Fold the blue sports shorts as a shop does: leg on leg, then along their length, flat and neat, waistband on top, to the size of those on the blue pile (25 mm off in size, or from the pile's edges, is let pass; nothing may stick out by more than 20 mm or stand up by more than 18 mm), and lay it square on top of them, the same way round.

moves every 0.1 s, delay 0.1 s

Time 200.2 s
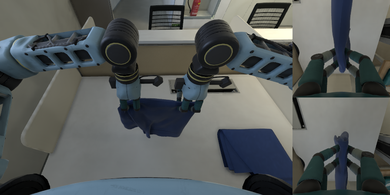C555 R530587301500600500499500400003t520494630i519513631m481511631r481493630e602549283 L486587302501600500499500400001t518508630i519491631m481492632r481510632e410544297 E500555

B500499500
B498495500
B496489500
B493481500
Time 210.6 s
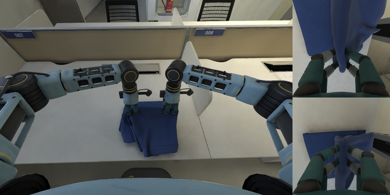C555 R526631320500598480502480402003t520494630i519513631m481511631r481493630e589568289 L481631319501598480502480402001t518508630i519491631m481492632r481510632e413565296 E500555

R500500479 L499499480 B515500500
R500500479 L500500479e494498498 B516500500
R500499479 L500500479 B516500500
R500499480 L500499480 B515500500
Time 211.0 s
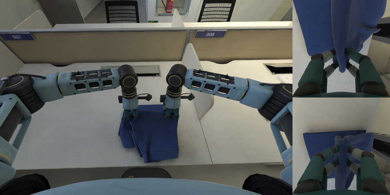C555 R525631313500598480502480402003t520494630i519513631m481511631r481493630e592568288 L481631312501598480502480402001t518508630i519491631m481492632r481510632e410565295 E500555

R500499482 L500499481 B514500500
R500499483 L500499482499500500500 B513500500
R500499485 L500499485 B511500500
R499499487 L500500488 B509500500
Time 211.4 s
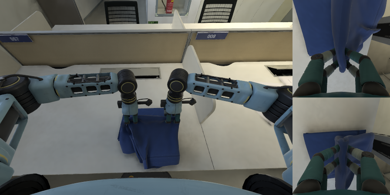C555 R525631307500598480502480402003t520494630i519513631m481511631r481493630e594569286 L481631306501598480502480402001t518508630i519491631m481492632r481510632e408564294 E500555

R500499490 L500499490 B506500500
R500499493e500497501 L500499493 B504500500
hold
hold
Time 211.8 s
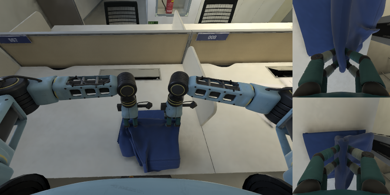C555 R525631304500598480502480402003t520494630i519513631m481511631r481493630e595569285 L481631303500598479502479402001t518508630i519491631m481492632r481510632e408565294 E500555

hold
hold
hold
hold
R500499499
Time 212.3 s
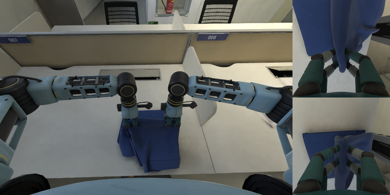C555 R525631304500598479502479402003t520494630i519513631m481511631r481493630e595568285 L481631303500598479502479402001t518508630i519491631m481492632r481510632e408565294 E500555

hold
Re500504501 L500498499e499504501
Re501508501 Le499507501
R500499499e501512502 Le498511501
Re501513502 Le499512501
Re501514502 Le499514501
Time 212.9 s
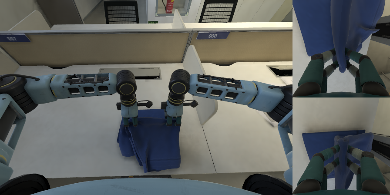C555 R525627304500598480502480402003t520494630i519513631m481511631r481493630e595566286 L481627303501598479502479402001t518508630i519491631m481492632r481510632e407563294 E500555

Re500515502 Le499514501
Re500515503 Le499514501
Re500515503 L500500499e499514502
Le501513502
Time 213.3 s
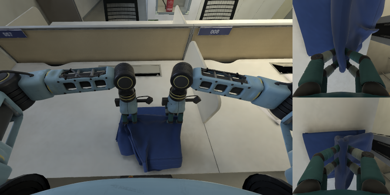C555 R525620304500598480502480402002t520494630i519513631m481511631r481493630e596564286 L481620303501598480502480402001t518508630i519491631m481492632r481510632e407560295 E500555

R500500499
R500500499e499507501 L500500499e500506501
hold
hold
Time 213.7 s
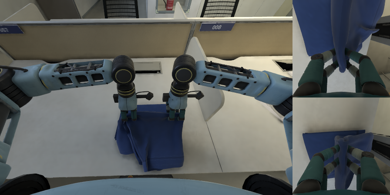C555 R525614304500598480502480402003t520494630i519513631m481511631r481493630e596561287 L481614303501598480502480402001t518508630i519491631m481492632r481510632e407558295 E500555

hold
hold
hold
R500503502498500500500 L499503503498500500500
R499506506496499500500 L499506506496500500500
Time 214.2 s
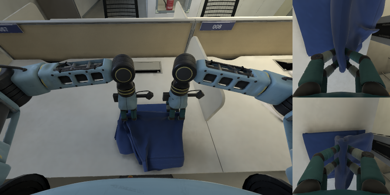C555 R525613304500598479502479402003t520494630i519513631m481511631r481493630e596561287 L481613303500598479502479402001t518508630i519491631m481492632r481510632e407557295 E500555

R499508509494499499500 L499509509494499500500
R499509511494499499500 L499509510494499500500
R500509511494500500500 L499509511494499499500
R500509510495500500500 L499509510494500499500
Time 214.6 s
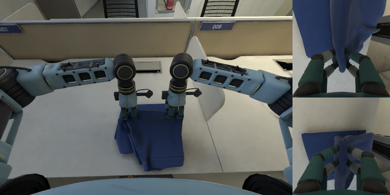C555 R525615307501596474502474404003t520494630i519513631m481511631r481493630e594562288 L481615305500597474503474404001t518508630i519491631m481492632r481510632e408559296 E500555

R500509510495500500500 L500509510494500499500
R500509510495500500500 L500509510494500500500
R500509510494500500500 L500509510495500500500
R500509510494500500500 L499509511495500500500
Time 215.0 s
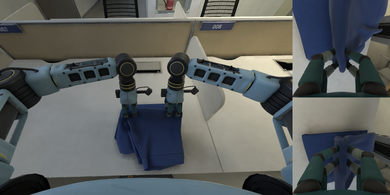C555 R525618310501595467502467405003t520494630i519513631m481511631r481493630e591564290 L481618309501594467502467406001t518508630i519491631m481492632r481510632e410561296 E500555

R500509510494500500500 L499509510495500500500
R500509510494500500500 L499509510494500500500
R499509511494500500500 L500510510494499500500
R499509511494500499500 L500510511493499500500
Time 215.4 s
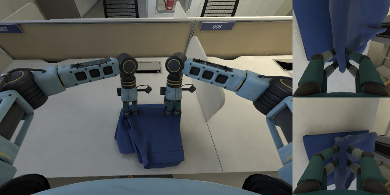C555 R525622314501592460502460408003t520494630i519513631m481511631r481493630e587566291 L481622313501592461502461408001t518508630i519491631m481492632r481510632e413563297 E500555

R499509511494500499500 L499509511493500500500
R500509510493500499500 L499509511493500499500
R500510510493500500500 L499509510493500499500
R500510510492500500500 L499510510492500499500
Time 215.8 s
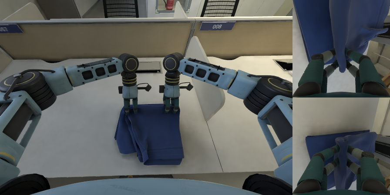C555 R525625317501588453502453412002t520495630i519513631m481511631r481493630e582567293 L481625316501588453502453412001t518508630i519491631m481492631r481510632e418565298 E500555

R499510511492500500500 L500509510492500500500
R499509511492500500500 L499509511492500500500
R499509510493500500500 L500509511493500500500
R500509510494500500500 L499510510493500500500
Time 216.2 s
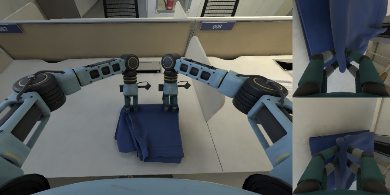C555 R525628321501583445502445417002t520495630i519513631m481511631r481493630e575569295 L481628320501583445502445417001t518508630i519491631m481492631r481510632e424567299 E500555

R500509510494500500500 L500510509494500500500
R500509510495499500500 L499509509495500500500
R499509509496499499500 L500509509496500500500
R499509508497500499500 L499509508496500500500m500542466
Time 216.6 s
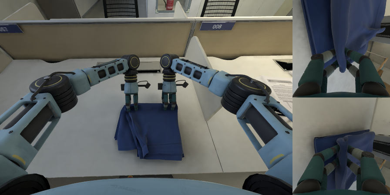C555 R525631325501579438502438421002t520495630i519513631m481511631r481493630e567571297 L480631324501579438502438421001t518508630i519491631m481492631r481510632e432569299 E500555

R500506505498500499500 L500506505
R500503502499500500500 L500503502
hold
hold
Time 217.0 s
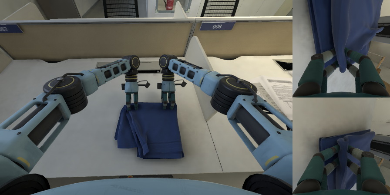C555 R525634327502576436501436424002t520495629i519513631m481511631r481493630e560571297 L481634326501576435502435424001t518508630i519491631m481492631r481510632e440570299 E500555

hold
hold
R501500502 L499500502
R501500504 L500500504
R501501506 L500501506
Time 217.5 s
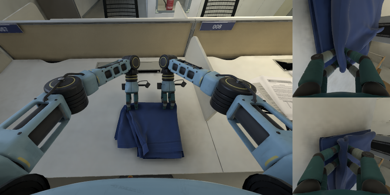C555 R525634327502577436502436423002t520495629i519513631m481511631r481493630e559571298 L480634326501577436502436423001t518508630i519491631m481492631r481510632e440570299 E500555

R500502507 L500502507
R500503507 L500503507
R500503506 L499503506
R500502504
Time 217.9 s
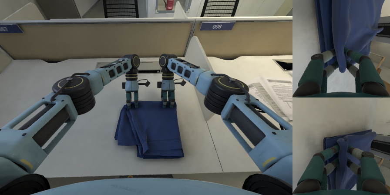C555 R525635330501576435502435424003t520495630i519513631m481511631r481493630e553571298 L481635329502576435502435424001t518508630i519491631m481492631r481510632e447570299 E500555

hold
hold
hold
hold
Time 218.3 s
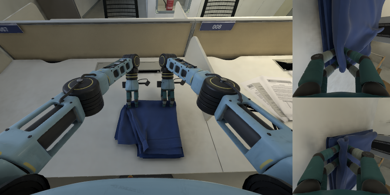C555 R525635332501576435502435424003t520495630i519513631m481511631r481493630e548571298 L481635330501576435502435424001t518508630i519491631m481492631r481511632e453570298 E500555

R501498499505500500500t499526483r500537470 L500499500505500500500t500472482i500541468m500541467r500458466
R501497499509500500500t499515491i500471482m500471482r500525483 L500497500509500500500t500483490i500528481m500529480r500470479
R501495499513500500500t499490500i500498497m500500497r500496498 L499496499513500500500t500508499i500499496m500499496r500499495
R500495498513500501500t499472502i500520500m500522500r500474501 L499495498514499500500t501526501i500476500m500475500r500522499
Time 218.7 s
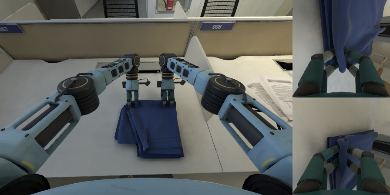C555 R525635332502579439502439421003t520494630i519513631m481511631r481493630e554571298 L481635331501579438501438421001t518508630i519491631m481492631r481511632e447570299 E500555

R500495498514500501500t499470501i500525500m500526500r500470500e536493499 L499495498514499500500t501528501i500471500m500470500r500526499e462491502
R500495498513500501500t500476500i500525501m500526500r500471500 L500494499513499500500t500523500i500472500m500470500r500528499
R500494499513500501500t500491500i500511500m500512500r500487500 L500494500513500500500t500508500i500488500m500487500r500513500
R500495501513500501500t500499500i500503500m500503500r500497500 L500495501513500500500t500501500i500497500m500497500r500503500
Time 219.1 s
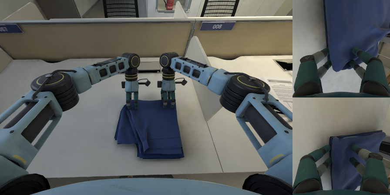C555 R525634332502588452502452412053t518464631i519534631m481533631r481466631e568569297 L481634331501588452502452412053t519536631i519467631m481467631r481534631e432567300 E500555

R500496502i500499500r500502500
Lr500498500
Rt500501500r500502500 Lt500499500
L499499499
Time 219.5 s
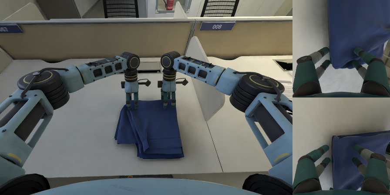C555 R525633333501593462502462407057t519463631i519537631m481537631r481463631e573567296 L481633332501593462502462407057t519537631i519463631m481463631r481537631e427565300 E500555

hold
hold
R500492500503500500500 L500492500504500500500
R500485501506500500500 L500485502506500500500
R500480502509500501500 L500479502509500500500
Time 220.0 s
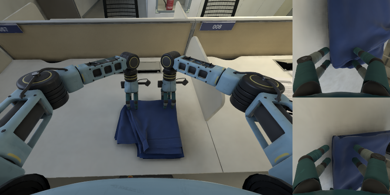C555 R525633333501593463502463407057t519464631i519537631m481537631r481464631e574567296 L480633332501593463502463407057t519536631i519463631m481463631r481537631e426565300 E500555

R499478501509500501500 L499478502509500500500
R500477501509500501500 L499478500509500500500
R500477499508500500500 L499477499508500501500
R500477498508500500500 L500477498508500501500
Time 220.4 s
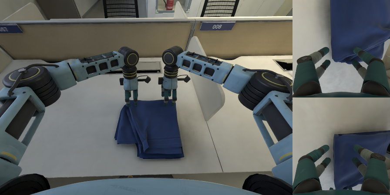C555 R525626334501596472502472404057t519464631i519537631m481537631r481464631e579564295 L480626333501596473502473404056t519536631i519463631m481463631r481537631e421561300 E500555

R500477497508500500500 L500477497507500500500
R500477496508500500500e511487498 L500477496507500500500e490485499
R500479496507500500500 L500479496507500500500
R500485497505500500500 L500484497
